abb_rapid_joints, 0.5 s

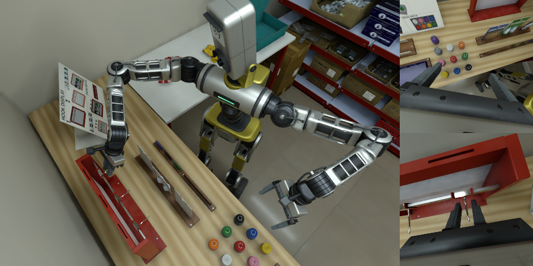R joints 97 52 -103 97 -115 70 67, 565 -293 227, 47 -15 -87, -28 -96 2, 24. L joints 37 100 -25 121 -67 67 -20, 377 333 328, 36 -36 -86, -71 -71 0, 110. Torso joints 474. Base. Camera 688 245 1147, -45 -29 -84, -55 84 1
T_ROB_R: MoveAbsJ [96.7,52.1,-102.8,96.9,-114.8,69.5,67.1], vmax, fine, tool0;
T_ROB_R: g_MoveTo 23.7;
T_ROB_L: MoveAbsJ [36.7,100.4,-25.4,121.0,-66.6,67.0,-20.1], vmax, fine, tool0;
T_ROB_L: g_MoveTo 110.0;
Set_torso [474.4];
Set_base [0.0,0.0,0.0];

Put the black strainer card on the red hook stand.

T_ROB_R: MoveAbsJ [102.5,53.8,-102.0,99.2,-109.9,72.8,62.7], vmax, fine, tool0;
T_ROB_L: MoveAbsJ [36.7,100.2,-25.0,121.0,-66.6,67.4,-19.9], vmax, fine, tool0;
Set_torso [473.2];
